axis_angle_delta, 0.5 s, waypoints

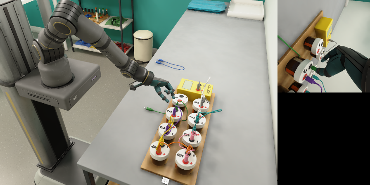R 571 94 115, 71 -40 -58, 47 88 -3, 13, tips 13 22 104, 13 58 105, 5 36 62. Base. Camera 723 -615 730, -30 71 -63, 92 38 -1

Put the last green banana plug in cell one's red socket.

position: -3.8 0.8 -0.5; rotation: 0.34 0.87 0.36 38.9; gripper: 1.3; thumb: 0.0 0.0 0.0; index: 0.0 0.0 0.0; middle: 0.0 0.0 0.0
base: 0.0 0.0 0.0
